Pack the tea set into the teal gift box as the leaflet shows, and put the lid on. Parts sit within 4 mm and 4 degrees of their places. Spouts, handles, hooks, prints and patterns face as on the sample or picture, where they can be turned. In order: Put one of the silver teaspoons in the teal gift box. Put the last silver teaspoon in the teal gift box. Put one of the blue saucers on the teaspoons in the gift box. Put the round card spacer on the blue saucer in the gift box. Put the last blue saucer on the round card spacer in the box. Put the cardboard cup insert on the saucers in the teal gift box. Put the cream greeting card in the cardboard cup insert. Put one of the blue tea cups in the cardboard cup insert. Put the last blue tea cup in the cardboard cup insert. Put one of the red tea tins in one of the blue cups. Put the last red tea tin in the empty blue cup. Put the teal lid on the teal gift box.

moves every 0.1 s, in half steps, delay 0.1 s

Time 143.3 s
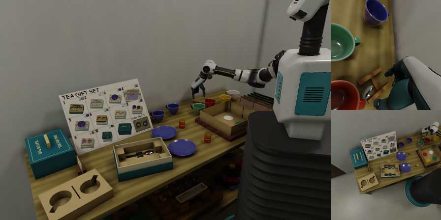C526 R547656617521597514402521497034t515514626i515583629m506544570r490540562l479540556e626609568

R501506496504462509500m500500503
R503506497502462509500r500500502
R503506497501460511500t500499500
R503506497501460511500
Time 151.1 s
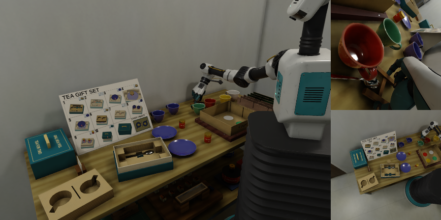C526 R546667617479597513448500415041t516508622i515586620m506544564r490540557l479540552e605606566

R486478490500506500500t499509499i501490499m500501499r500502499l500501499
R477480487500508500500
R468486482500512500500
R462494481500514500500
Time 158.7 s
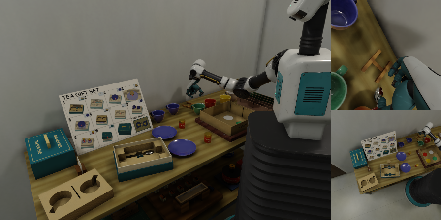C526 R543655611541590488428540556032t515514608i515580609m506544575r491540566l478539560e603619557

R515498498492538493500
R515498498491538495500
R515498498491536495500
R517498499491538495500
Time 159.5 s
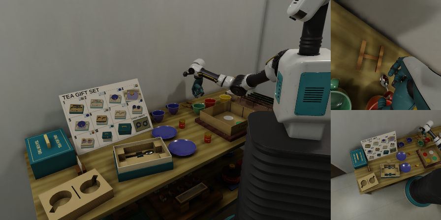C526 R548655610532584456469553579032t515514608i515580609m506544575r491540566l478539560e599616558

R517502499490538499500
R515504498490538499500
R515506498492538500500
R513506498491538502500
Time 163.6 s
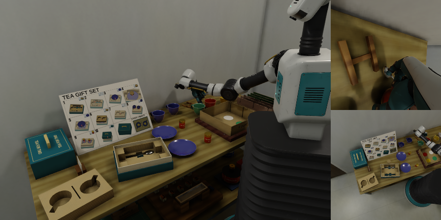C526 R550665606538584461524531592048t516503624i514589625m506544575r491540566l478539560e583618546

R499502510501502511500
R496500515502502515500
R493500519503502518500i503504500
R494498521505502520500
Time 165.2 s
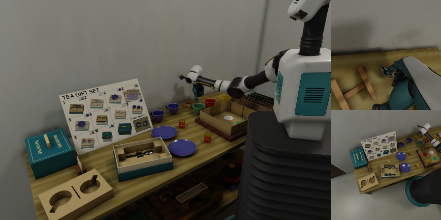C526 R544665620505595469518530594049t515503624i516591626m506544575r491540566l478539560e594618553

R509480498504508501500i500507499
R516478501508516500500i499501499
R523482500515522500500i499495500
R527490501518528501500i499494501
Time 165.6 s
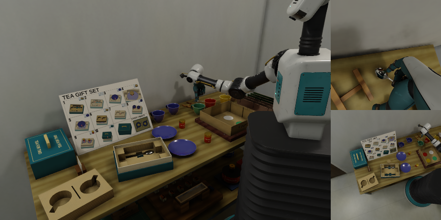C526 R546662621502596473525526593052t515503624i516597625m506544575r491540566l478539560e596619554

R528494504519528499500
R526498505519528499500i500497500
R526502503519528499500
R527504501519530499500
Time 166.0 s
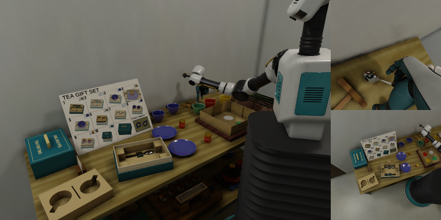C526 R551662623498599486544514589049t515503624i515591625m506544575r491540566l478539560e601622553

R524502503516528501500
R516500501510518501500
R506498500504506499500
hold
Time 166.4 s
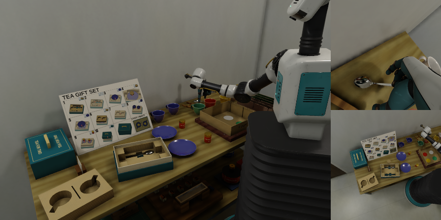C526 R555663624497600496557505582049t515503624i515590625m506544575r491540566l478539560e603624552

hold
hold
hold
R502496499502492501500t500501499i500497497
R502498499502484501500t501508493i501488483
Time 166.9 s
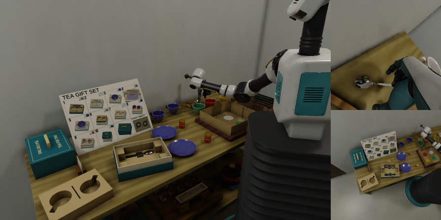C526 R555663624497600496557505582049t515503624i515590625m506544575r491540566l478539560e603625552

R504498501502482499500t501512484i501489483
R503498503502480499500t500510484i501491488
R501498502502480499500t500509489i501491497
R502498501502480501500t500510496i501488500
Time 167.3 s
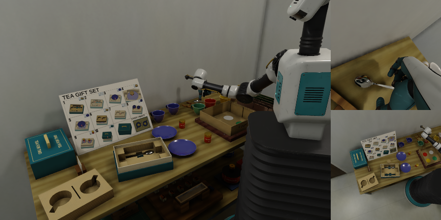C526 R555664625498600497547503588030t517515610i516577608m506544575r491540566l478539560e607626552

R502498501502480501500t501513499i501488500
R504500501502482499500t501509500i500495500
R503502503502482499500i501495500
R503504503502482499500t500505500i500496500
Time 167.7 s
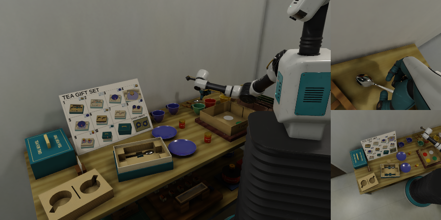C526 R555664625499600498534502594010t517528607i518564608m506544575r491540566l478539560e612626553

R502504501502482501500t500501500i500498499
R502506501502484501500t500499499i501495498m500500498r500500498l501500499
R502506501502490501500t500502500i500499500m500500499r499500500l501500500
R502506501502494501500t500501499i500498500r499500500
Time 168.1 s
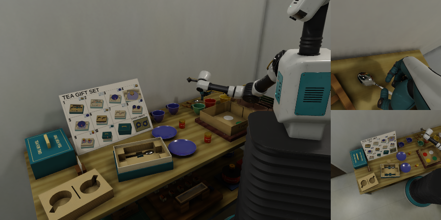C526 R556666626500600499522501597006t517531606i518560607m506544574r491540566l479539560e616626554

R501506498502496501500t500503500i499501501m500500501
R503504497t500501499i500498499
R503500497t500501500i500501500
hold
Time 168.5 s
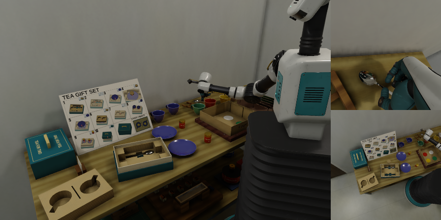C526 R556668627500600500519500598003t517533606i518559608m506543574r490540566l479539560e617627554

hold
hold
R501496498
R498496499
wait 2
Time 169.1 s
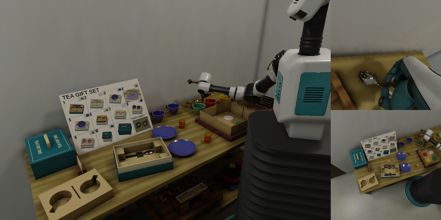C526 R556668627500600500519500598003t517534606i518560608m506543574r490540566l479539560e617627554

hold
R503506497500498500500
R503514497498498499500
R503516497
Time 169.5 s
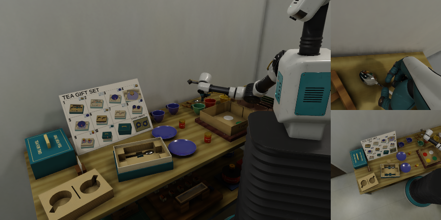C526 R556669627500600500518500598003t517534606i518560608m506543574r490540566l479539560e617627554

R501508498
R501506498
hold
hold
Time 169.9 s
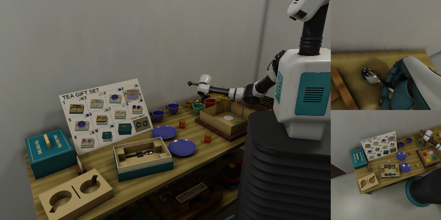C526 R556672627500600499518501598003t517534606i518560608m506543574r490540566l479539560e616628553

R501496498
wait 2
Rt500504500i500495500
hold
Ri500495500
Rt500502500i500495500
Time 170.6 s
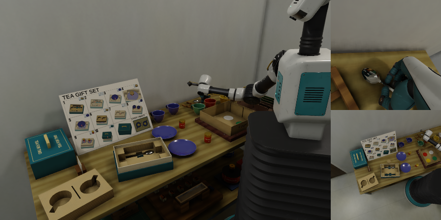C526 R555672627500600499518501598000t517537606i518557608m506543574r490540566l479539560e616628553

Ri500495500
Rt500498500i500499499
Rt501501498i501498497m500500499r500501498l500500499
Rt501504497i501496496m500500497r500500497l500500497
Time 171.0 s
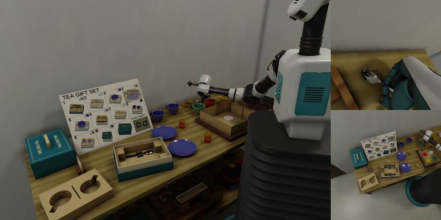C526 R555672627500600499518501598000t517537606i519554609m506543574r490540566l479539560e616628553

Rt501505497
Rt501505498i501495499m500500497r500500497l501500497
Rm500500497r500500497
Rt500502500i500498500m500500497l501501498
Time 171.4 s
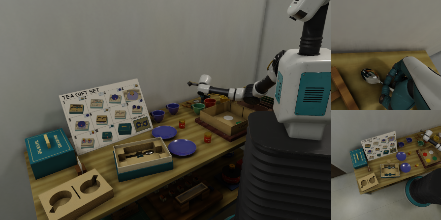C526 R555672627500600499518501598000t518538605i519553607m506543571r490540563l479540557e616628553

R501498496t500502499m500500497r500501497l500500498
Rr500501498l500501498
R501492496m500501499r500501499
R501486496
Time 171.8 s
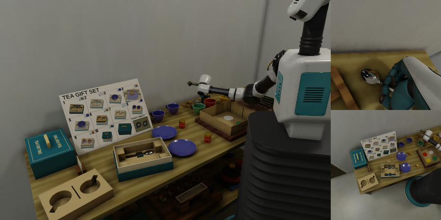C526 R555672627500600500518501598000t518538605i519553608m506544567r490540559l479540554e616628553

R502480499t500503499i500497499r500501500
R502476499
R501472498l500500501
R501470498t501504499i501497498
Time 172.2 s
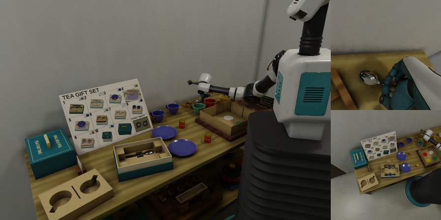C526 R556669627500600499518501598000t517538606i519553608m506544567r490541559l479541553e617627554

R501476498
Ri501496498
hold
hold
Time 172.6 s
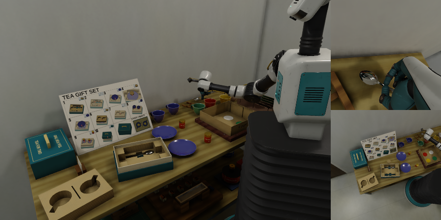C526 R556666626500600499518500598000t518538606i520552607m506544567r490541559l478541554e617626555

R493496490498486499500
R484494483494472500500
R479492477492464500500
R478490477491464502500
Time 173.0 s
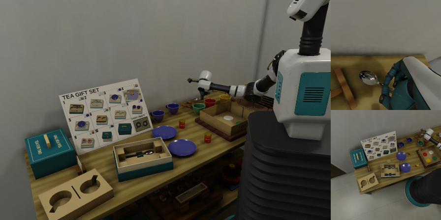C526 R554666625500600498509502600000t518538606i520552608m506544567r490541559l478541554e619626555

R479492477493464502500
R479492479493464502500
R478494477492464500500
R478494477492464500500
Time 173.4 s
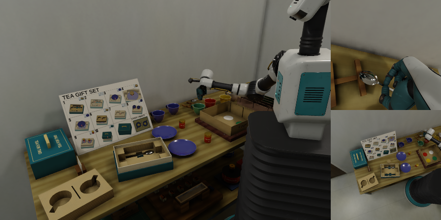C526 R549665621501600492483508598000t518538606i520552608m506544567r490541559l478541554e622624557

R478494477491464502500
R478496477491464502500
R478498477492464500500
R477498479492464500500
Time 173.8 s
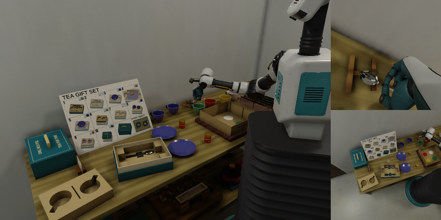C526 R545665616504599487459514590000t518538606i520552608m506544567r490541559l478541554e622623558

R479500479491464502500t501504497i500498499
R479500479491466502500
R481504480494470500500
R484508483494476500500
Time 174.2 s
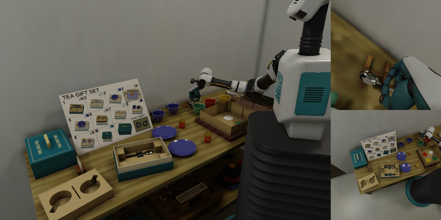C526 R540665612508598482438519576000t518538606i519552608m506544567r490541559l478541554e620622558

R491510487496484501500
R496508493498490501500
R499504496
hold
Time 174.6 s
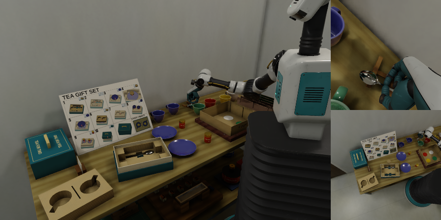C526 R538668610510598480428521567000t518538606i519552608m506544567r490541559l478541554e617623558

hold
hold
R501498496502498499500
R501500496503496497500
R501500496503496497500
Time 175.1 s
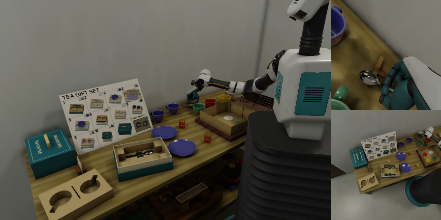C526 R537668610510598481428521566000t518538606i519552608m506544567r490541559l478541554e617623557

R501500496
hold
hold
hold
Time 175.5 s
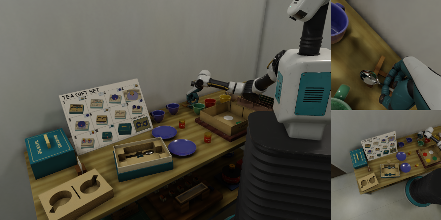C526 R537669609512598482427521565000t518538606i519552607m506544567r490541559l478541554e616623557

hold
hold
R502498499
hold
hold
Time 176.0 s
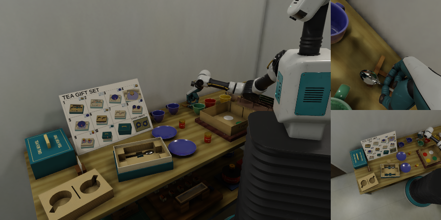C526 R537669609512598482427521565000t518538606i519552607m506544567r490541559l478541554e616623557

hold
Rt500502499i500499500
Rt499500500i500499500
Rt500498500i500502500
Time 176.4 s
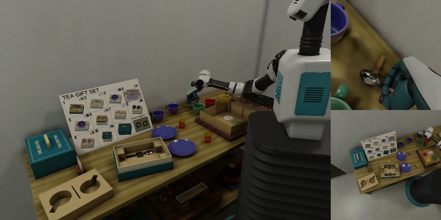C526 R538669609512598482427521565000t518538606i519552608m506544567r490541559l478541554e616623557

Rt500495501i499505500
Rt500492500i499510500m500500502r500500502l500500501
Rt500496500r500499504l500500502
R501496496m500501503r500499505
